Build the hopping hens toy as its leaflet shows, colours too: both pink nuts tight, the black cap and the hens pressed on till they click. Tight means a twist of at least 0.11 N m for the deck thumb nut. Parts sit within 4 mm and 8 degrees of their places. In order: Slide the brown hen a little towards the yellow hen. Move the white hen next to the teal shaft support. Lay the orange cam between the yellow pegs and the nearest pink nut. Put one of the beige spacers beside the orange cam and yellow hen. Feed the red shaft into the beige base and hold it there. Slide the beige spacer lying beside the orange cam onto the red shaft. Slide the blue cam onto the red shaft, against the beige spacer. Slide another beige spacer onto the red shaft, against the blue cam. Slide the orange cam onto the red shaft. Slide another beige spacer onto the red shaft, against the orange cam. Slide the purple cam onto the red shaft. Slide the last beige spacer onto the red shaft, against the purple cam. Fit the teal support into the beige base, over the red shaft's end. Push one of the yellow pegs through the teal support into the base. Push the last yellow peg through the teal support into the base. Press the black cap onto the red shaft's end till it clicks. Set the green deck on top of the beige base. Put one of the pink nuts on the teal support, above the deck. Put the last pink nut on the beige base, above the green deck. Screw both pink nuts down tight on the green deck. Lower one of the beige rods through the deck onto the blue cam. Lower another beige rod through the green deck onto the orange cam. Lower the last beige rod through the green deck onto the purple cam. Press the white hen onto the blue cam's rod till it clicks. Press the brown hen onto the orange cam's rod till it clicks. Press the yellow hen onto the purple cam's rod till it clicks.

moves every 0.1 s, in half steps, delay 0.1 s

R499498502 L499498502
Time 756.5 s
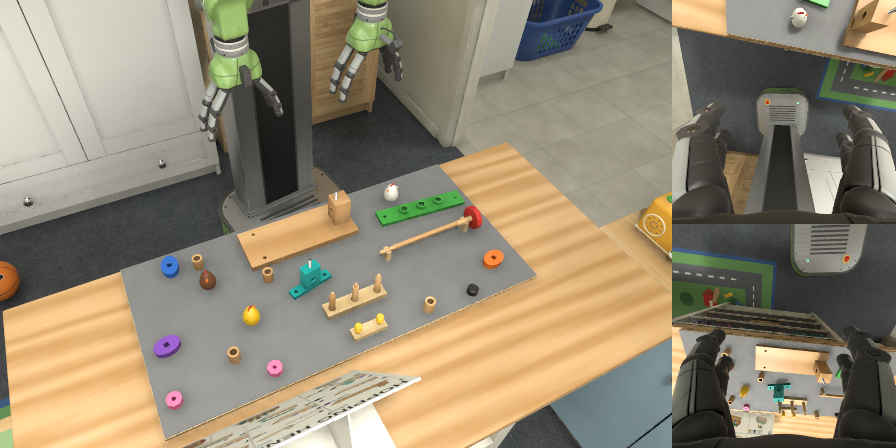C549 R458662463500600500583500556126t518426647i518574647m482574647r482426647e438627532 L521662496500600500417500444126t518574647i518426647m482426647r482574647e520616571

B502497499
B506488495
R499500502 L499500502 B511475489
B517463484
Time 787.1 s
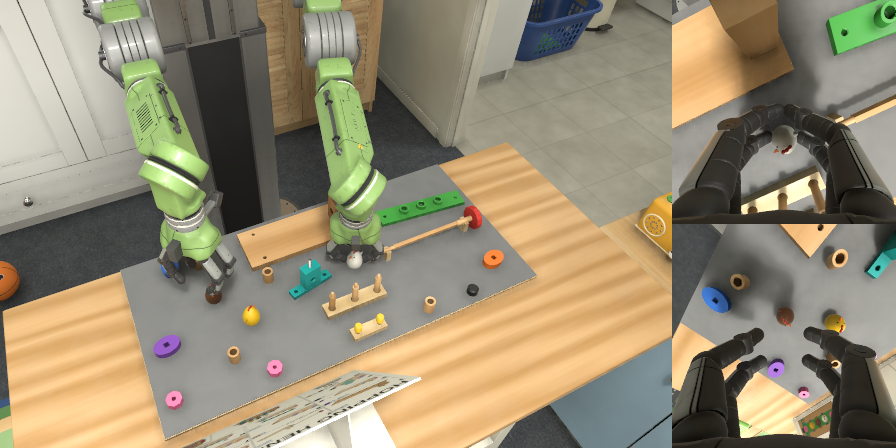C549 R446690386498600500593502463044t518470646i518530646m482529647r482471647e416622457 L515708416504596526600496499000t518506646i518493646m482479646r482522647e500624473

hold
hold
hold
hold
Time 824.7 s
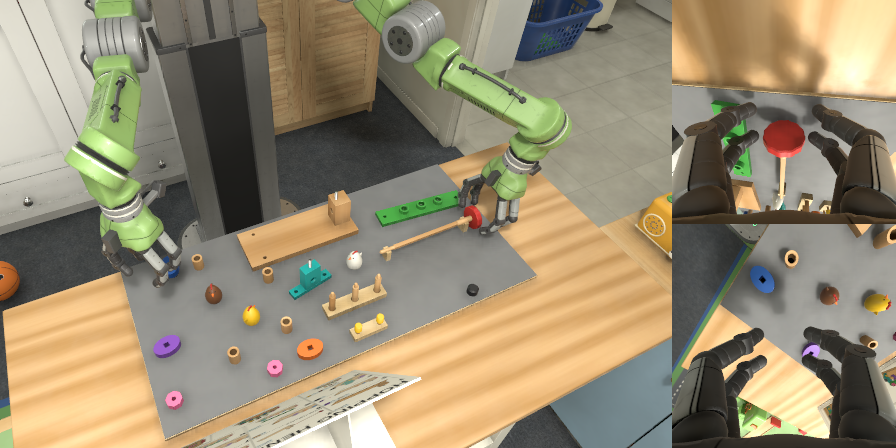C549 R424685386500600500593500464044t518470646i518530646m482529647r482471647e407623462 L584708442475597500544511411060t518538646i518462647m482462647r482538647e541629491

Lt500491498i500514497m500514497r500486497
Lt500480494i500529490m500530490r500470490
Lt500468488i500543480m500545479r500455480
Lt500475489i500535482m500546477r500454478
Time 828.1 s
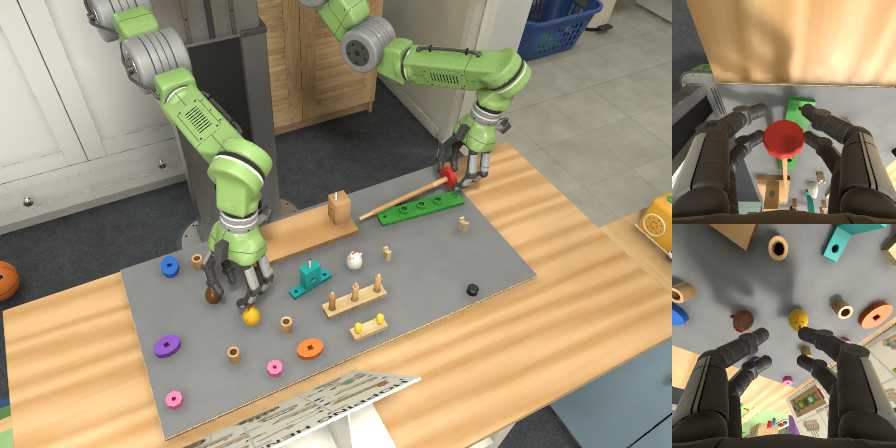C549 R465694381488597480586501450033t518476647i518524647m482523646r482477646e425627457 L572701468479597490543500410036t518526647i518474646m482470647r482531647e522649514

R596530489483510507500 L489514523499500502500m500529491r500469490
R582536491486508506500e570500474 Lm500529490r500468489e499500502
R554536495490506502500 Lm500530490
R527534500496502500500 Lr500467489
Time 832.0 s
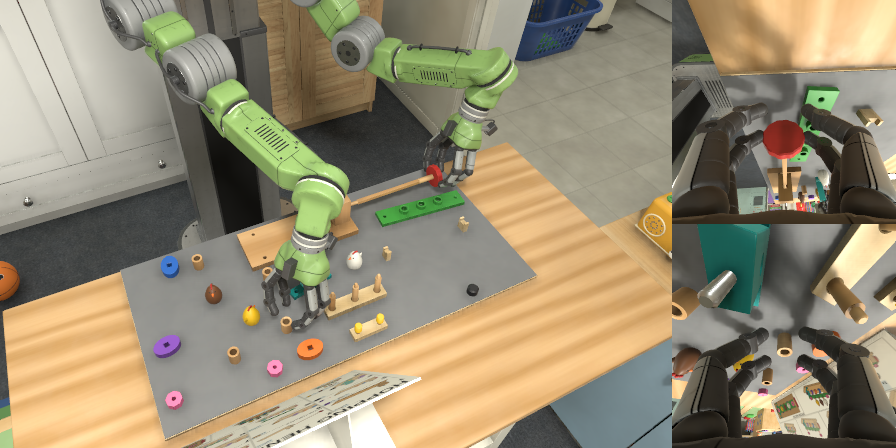C549 R486705378479593470582500443033t518476647i518524647m482524646r482476646e445625449 L565704469473594482540494409036t518526647i518474646m482470647r482530647e516653520

hold
hold
L483498494
L468498487
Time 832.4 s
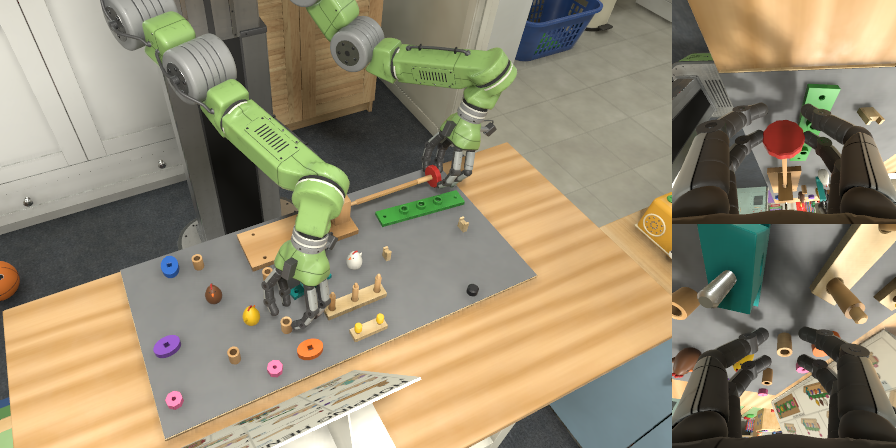C549 R486705378479593470582500443033t518476647i518524647m482524646r482476646e445625449 L565704469472594481540494409036t518526647i518474646m482470647r482530647e516653520

L459498483499500497500
L458498482
L447498477
L437498470
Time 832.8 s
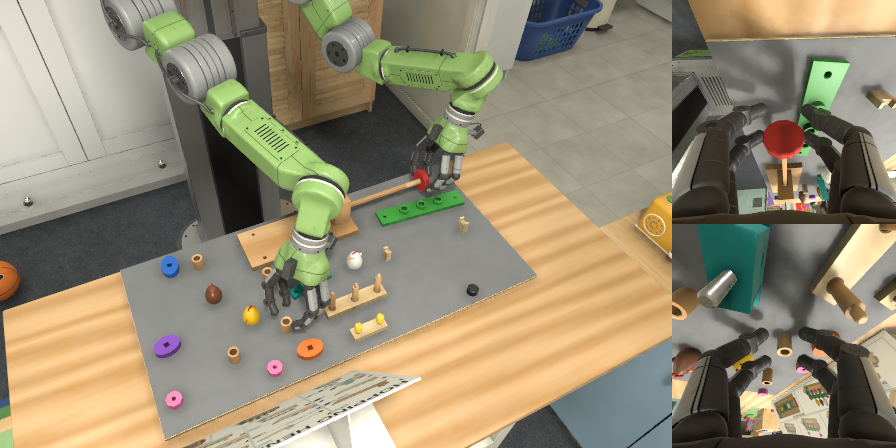C549 R486705378479593470582500443033t518476647i518524647m482524646r482476646e445625449 L557704465474595481540493409036t518526647i518474646m482470647r482530647e511654521

L430498466
L426498464
L424498464
L424498464
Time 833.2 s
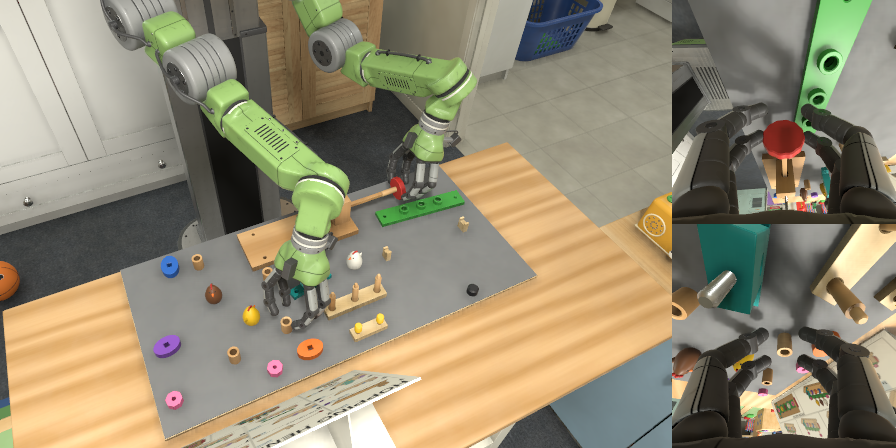C549 R486705378479593470582500443033t518476647i518524647m482524646r482476646e445625449 L542704458474595481540493409036t518526647i518474646m482470647r482530647e504655522

L429498468
L438498472
L457498479
L471500486
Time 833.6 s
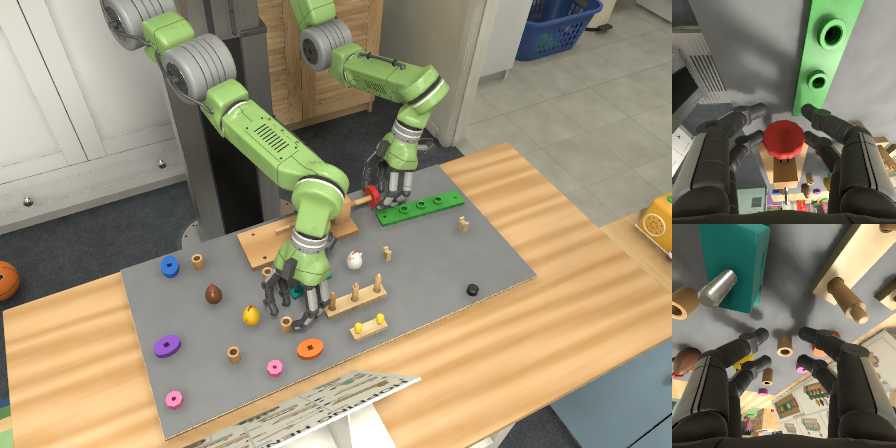C549 R486705378479593470582500443033t518476647i518524647m482524646r482476646e445625449 L529704451474595481540493409036t518526647i518474646m482470647r482530647e499656524

L478500491
L479498492
L479498492
L478498491
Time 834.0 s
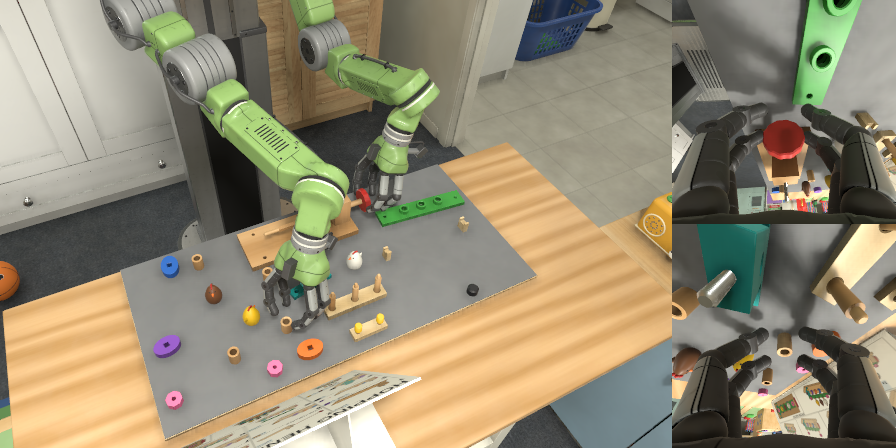C549 R486705378479593470582500443033t518476647i518524647m482524646r482476646e445625449 L524704449474595481540493409036t518526647i518474646m482470647r482530647e497656524

L476498491
L477498489
L477498489
L478498491
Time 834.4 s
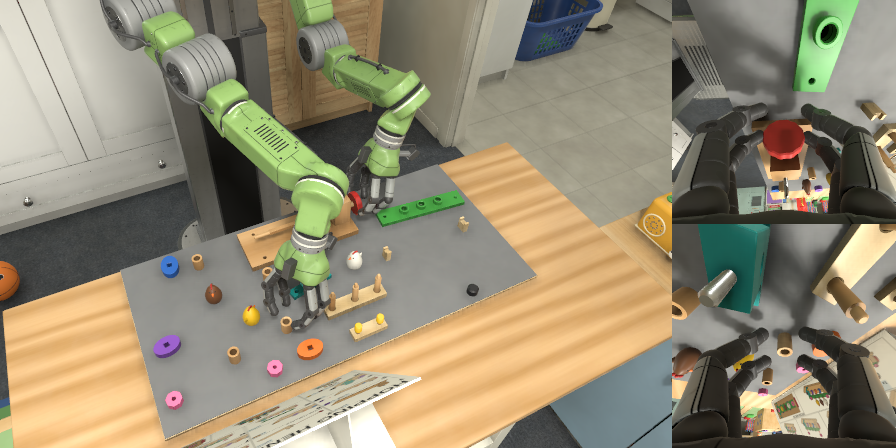C549 R486705378480593470582500443033t518476647i518524647m482524646r482476646e445625449 L520704447474595481540493409036t518526647i518474646m482470647r482530647e496656524

L483498494
hold
hold
hold
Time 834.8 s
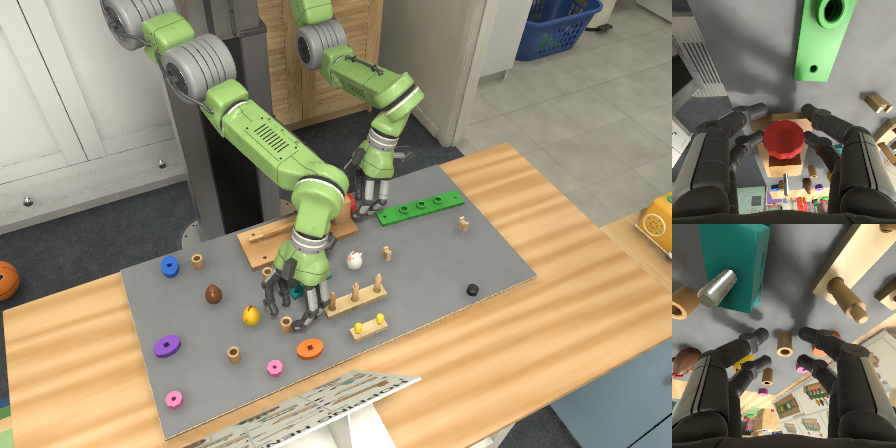C549 R486705378480593470582500443033t518476647i518524647m482524646r482476646e445625449 L517704446474595481540493409036t518526647i518474646m482470647r482530647e496656524

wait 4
R496510503
R496520503
R496520503
R499512502
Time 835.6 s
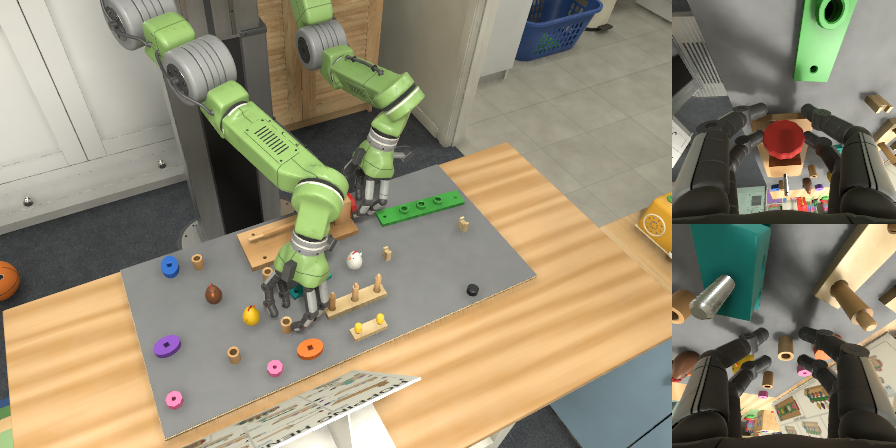C549 R485707378479593471582500443033t518476647i518524647m482524646r482476646e445626448 L517704446473595481540493409036t518526647i518474646m482470647r482530647e496656524

R499506502
R499502502 L499500502
hold
hold
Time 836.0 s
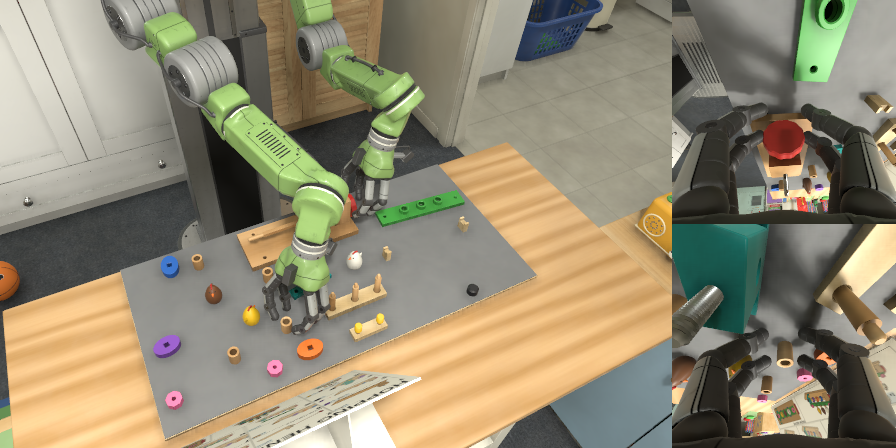C549 R486709378479593470582500443032t518476647i518524646m482524646r482476646e446626448 L517704446473595481540493409036t518526647i518474646m482470647r482530647e496656524

Rt500503500i500498500m500498500r500502500
Rt500505500i500495500m500496500r500504500
Rt500505500
Rt500505500i500495500m500496500r500504500
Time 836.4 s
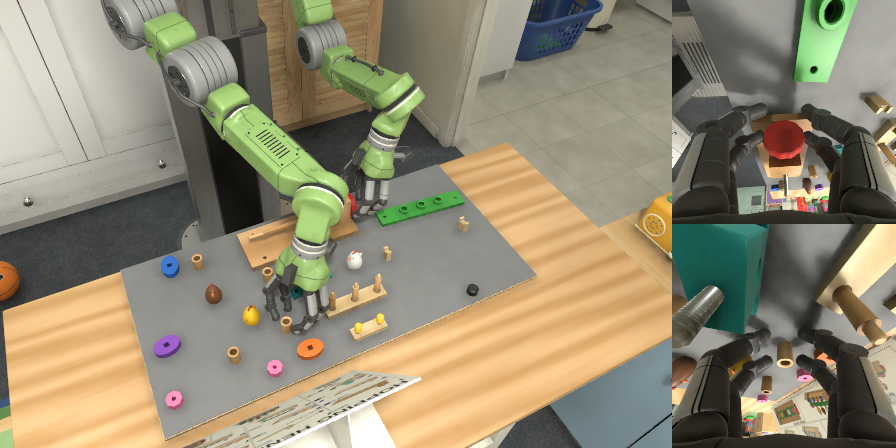C549 R486709378480593470582500443028t518479647i518523647m482521646r482479646e446626448 L517704446473595481540493409036t518526647i518474646m482470647r482530647e496656524

Rt500505500i500495500m500496500r500504500
Rt500505500i500495500m500496500r500504500
Rt500505500i500494500m500496500r500504500
Rt500505500i500494499m500496500r500504500
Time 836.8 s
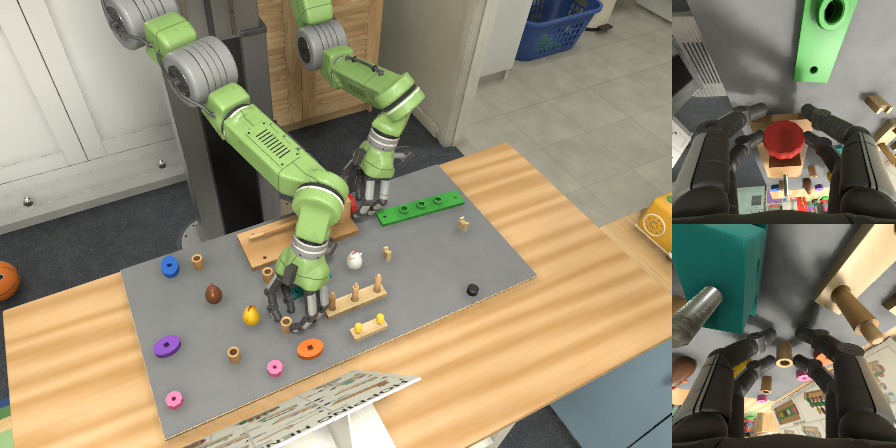C549 R486709378480593470582500443019t518485647i518520647m482518646r482482646e446626448 L517704446473595481540493409036t518526647i518474646m482470647r482530647e496656524

Rt500505500i500493499m500501500r500499500
Rt500505500i500493500m500501500r500499500
Rt500505500i500495500
Rt500506500i500495500
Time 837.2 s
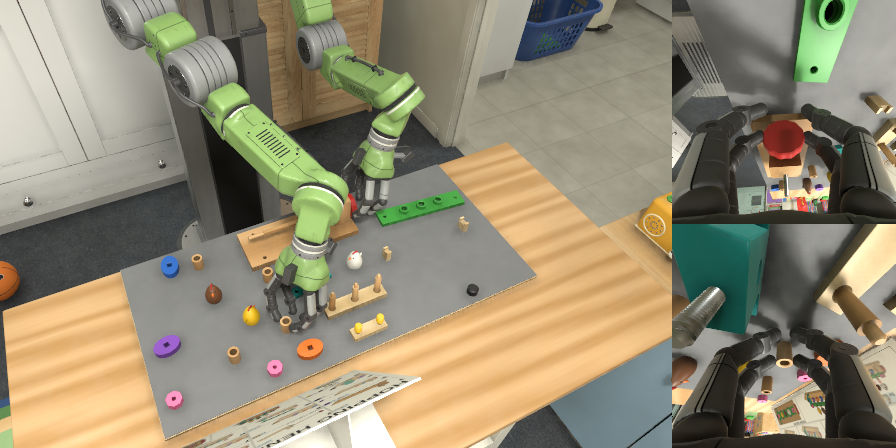C549 R486709378480593470582500443007t518491647i518514647m482518647r482482647e446626448 L517704446473595481540493409036t518526647i518474646m482470647r482530647e496656524

Ri500494500
Ri500494500
Ri500493500
Rt500501499i500497498m500498499r500502499
Rt500505498i500492496m500493498r500507498
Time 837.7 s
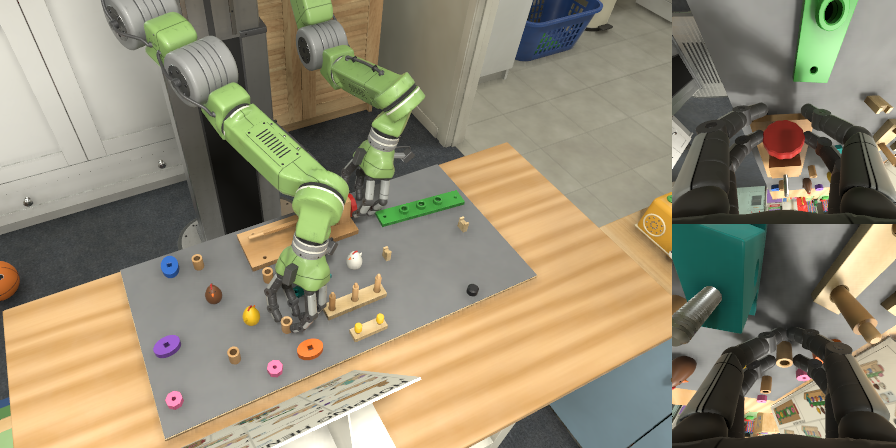C549 R486709378480593470582500443000t518496647i518511648m482518647r482482647e446626448 L517704446473595481540493409036t518526647i518474646m482470647r482530647e496656524

Rt500508496i500487494m500488496r500512496
Rt500510495i500485493m500486495r500514495
hold
Rt500503499i500494498m500496499r500504499
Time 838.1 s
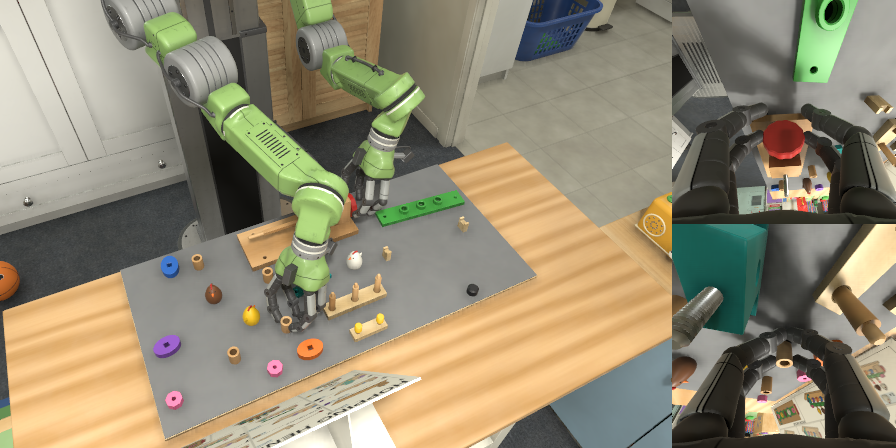C549 R486709378480593470582500443000t518498646i518509646m482516646r482484646e446626448 L517704446473595481540493409036t518526647i518474646m482470647r482530647e496656524

R496496503501500498500t500502499i500495498
R489476508508502493500t500502499
R481454517518506486500i500495498
R469450527530512479500 L497498501500500500500
R461462535541516471500
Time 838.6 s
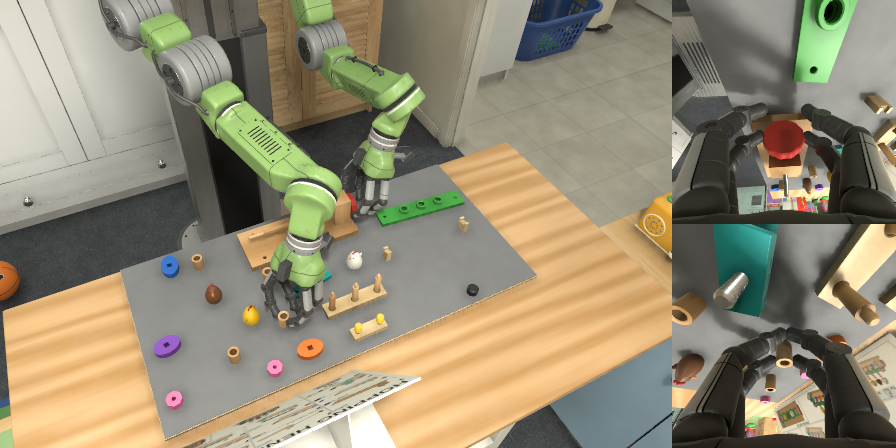C549 R484705380484596476581499442000t518497646i518509647m482517647r482484647e442626449 L517704446473595481540493409036t518526647i518474646m482470647r482530647e496656524

R457474539543518465500i500496498e441498489
R455482538544518464500t500502498e439510493
R452488539543518461500e439510493 Le502504496
R452490539543518461500e438506495
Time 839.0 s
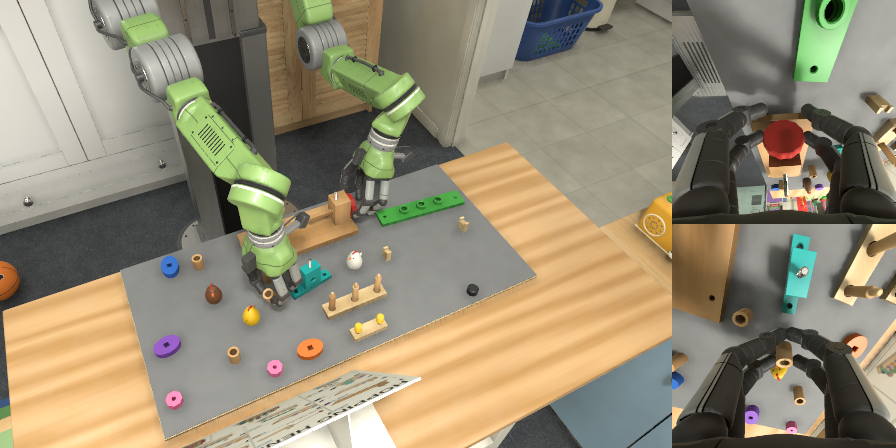C549 R477700388506600505574499432000t518497646i518509646m482517647r482484646e430626449 L517704446473594481540493409036t518526647i518474646m482470647r482530647e496656524

R451492541542518458500t500502499
R451494541540520457500
R451498543539520456500e443522508
R451498543535518455500e444526511
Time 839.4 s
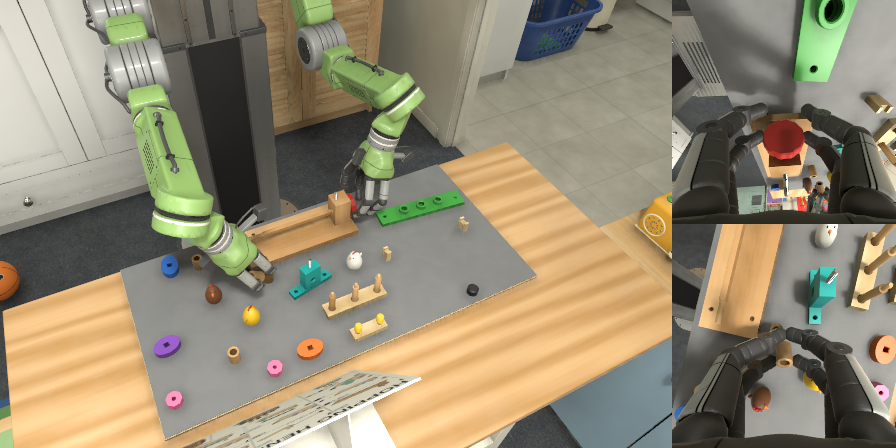C549 R468698397536589529564499423000t518496646i518509646m482517647r482484646e417628450 L517704446473594481540493409036t518526647i518474646m482470647r482530647e496656524

R450500545534518452500e447526512
R452502545534518452500e452528512
R455506547531516453500e458532513
R460508543526516455500e464534514 Le501500498
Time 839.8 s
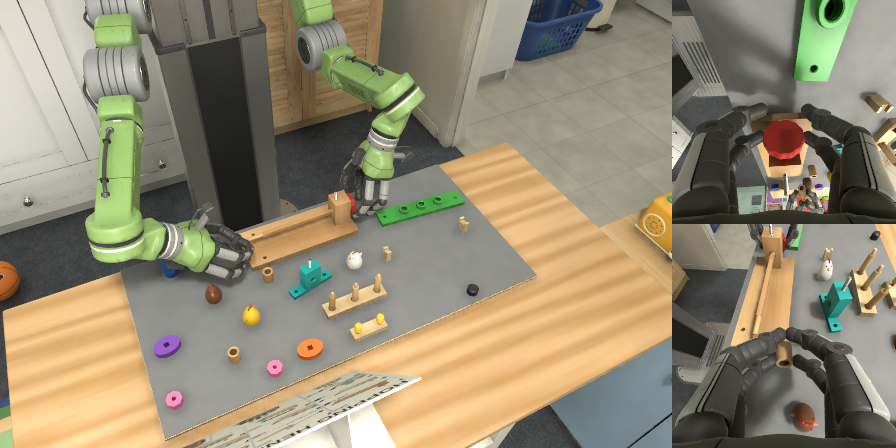C549 R459697406566563540553499415000t518496646i518509646m482517647r482484646e406633454 L517704446473595481540493409036t518526647i518474646m482470647r482530647e496657524

R471512537519512465500e474532512 Le501496498
R484514528514508476500e486524506
R494508517509504486500e494512499
R498504508
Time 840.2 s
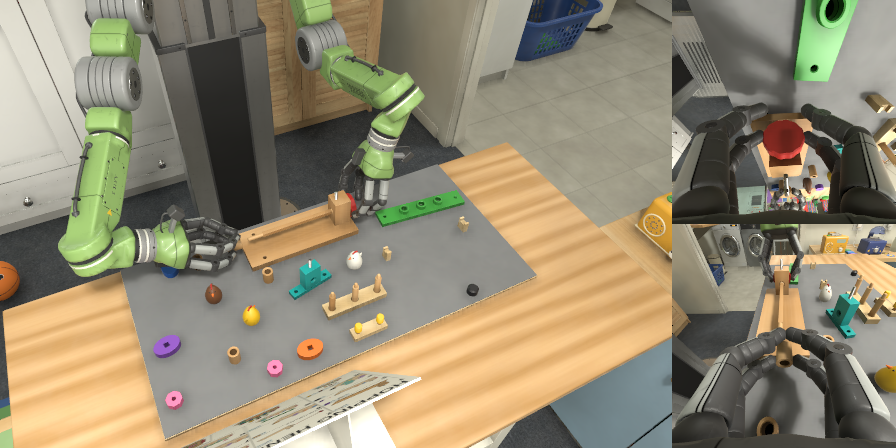C549 R453699414583538541545499410000t518496646i518509646m482517647r482484647e401640457 L517704446473595481540493409036t518526647i518474646m482470647r482530647e496656524

R501500503501500498500
hold
hold
hold
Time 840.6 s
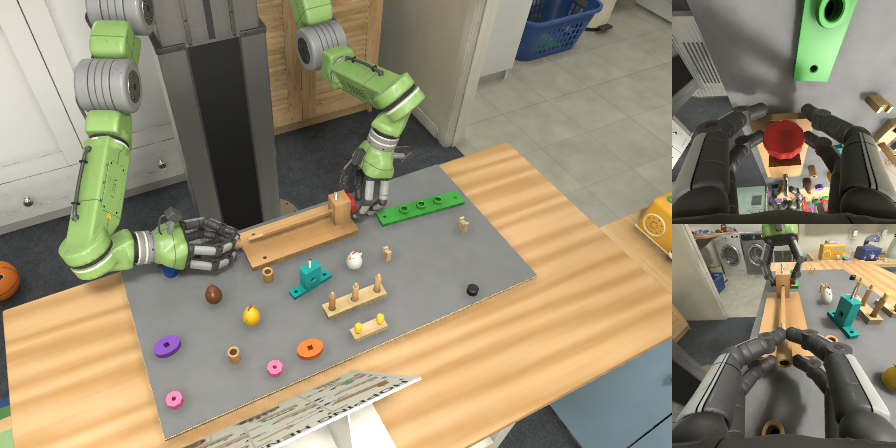C549 R453700414584535541544500410000t518496646i518509646m482517647r482484646e400640456 L517704446473595481540493409036t518526647i518474646m482470647r482530647e496657524

hold
R501498503
R503500504
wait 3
R510498507
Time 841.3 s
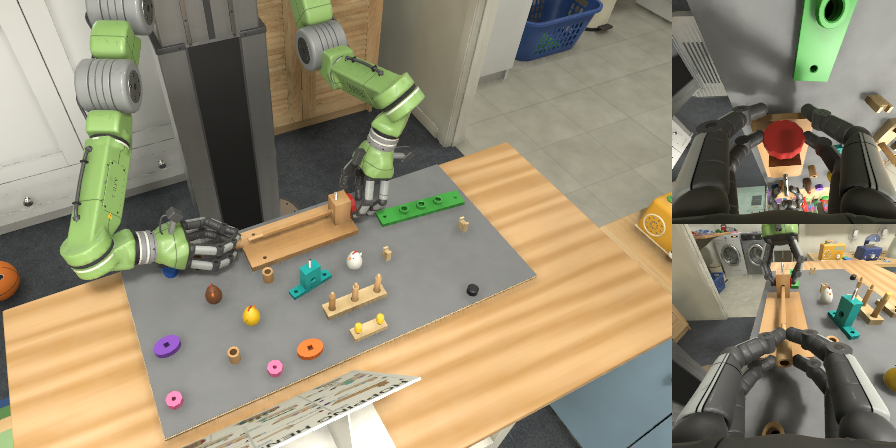C549 R454700415584535541544500410000t518496646i518509646m482517647r482484646e400640457 L517704446473595481540493409036t518526647i518474646m482470647r482530647e496657524

R518498513
R521500517
R520500514
R523498513
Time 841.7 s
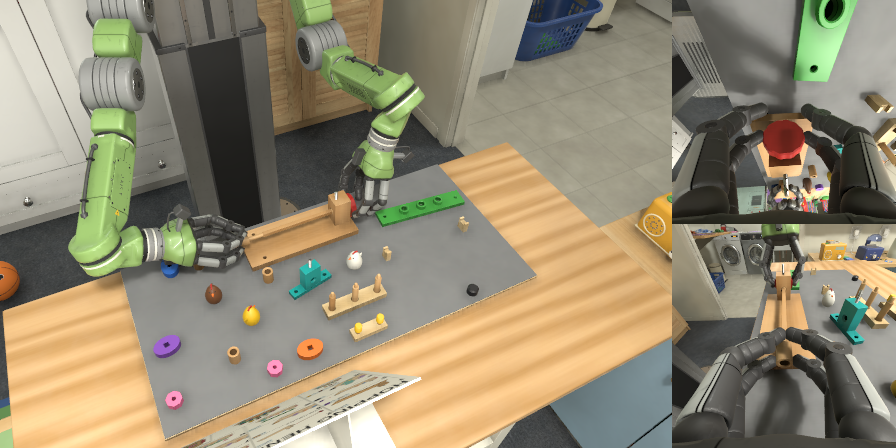C549 R457700417584535541544500410000t518496646i518509646m482517647r482484646e401641459 L517704446473595481540493409036t518526647i518474646m482470647r482530647e496657524

R524496514
R526496515
R528498516
R533500518
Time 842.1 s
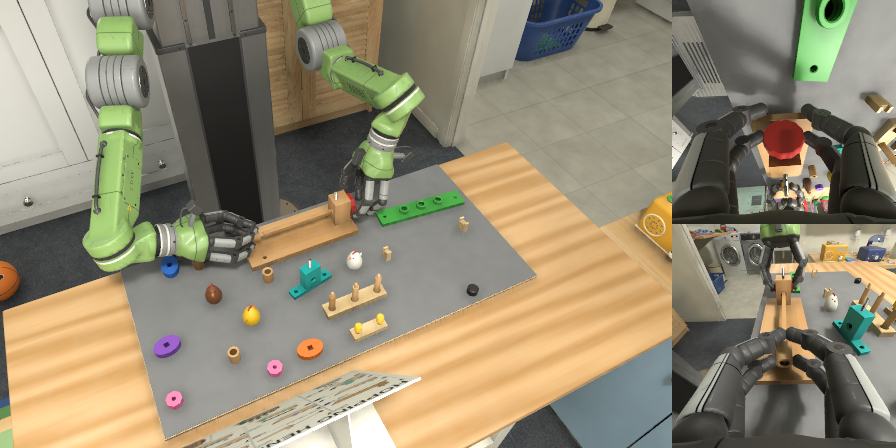C549 R463699419584535541544500410000t518496646i518509646m482517647r482484646e403641461 L517704446473595481540493409036t518526647i518474646m482470647r482530647e496657524

R541498522
R552498530
R565498536
R570500538
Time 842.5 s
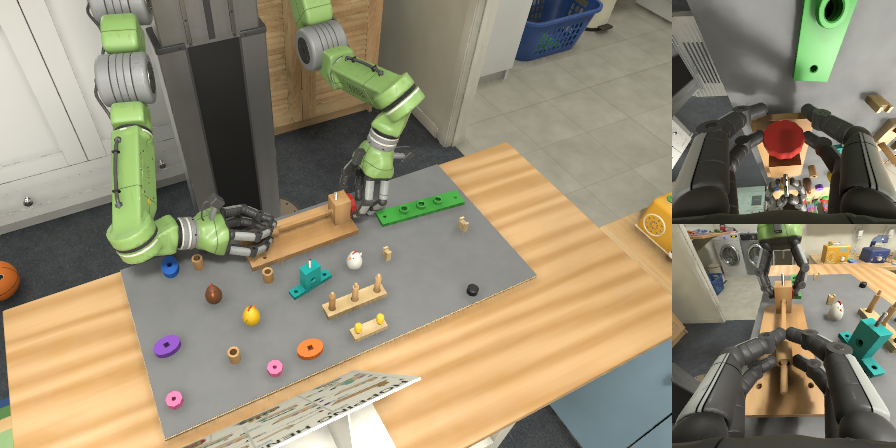C549 R472699424584535541544500410000t518496646i518509646m482517647r482484647e405642465 L517704446473595481540493409036t518526647i518474646m482470647r482530647e496657524

R573500537
R573498537
R569500537
R560500533
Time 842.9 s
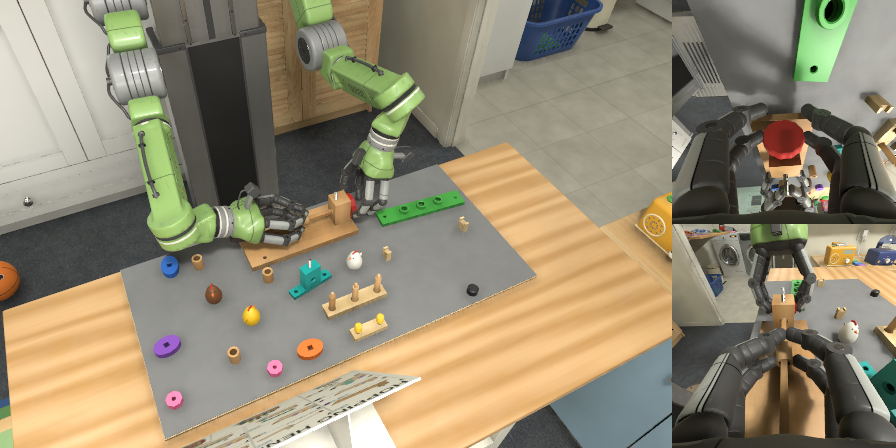C549 R488699432584535542544500410000t518496646i518509646m482517647r482484646e409644470 L517704446473595481540493409036t518526647i518474646m482470647r482530647e496657524

R547498527
R533498518
R523498513
R512498508
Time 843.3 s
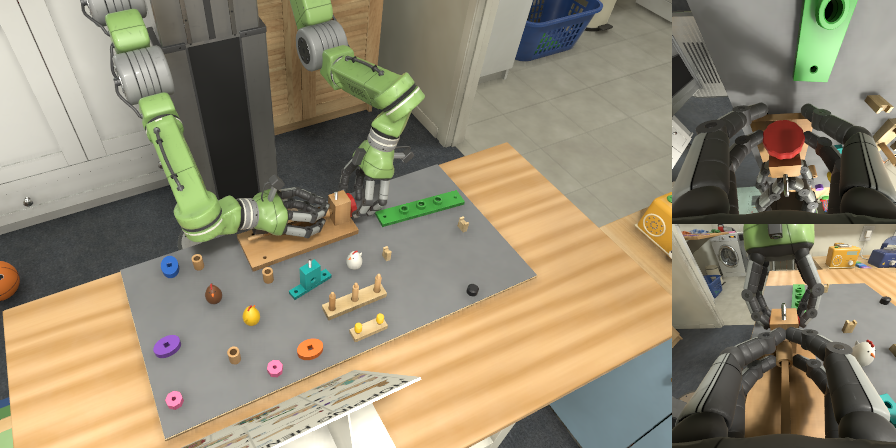C549 R497700436584535541544500410000t518496646i518509646m482517647r482484647e411644472 L517704446473595481540493409036t518526647i518474646m482470647r482530647e496657524

hold
hold
Rt500502499
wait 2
Rt500500499i500499499m500496499r500504499
Rt500491500i500507500m500501499r500499499
Rt500481501i500515501m500506500r500494500
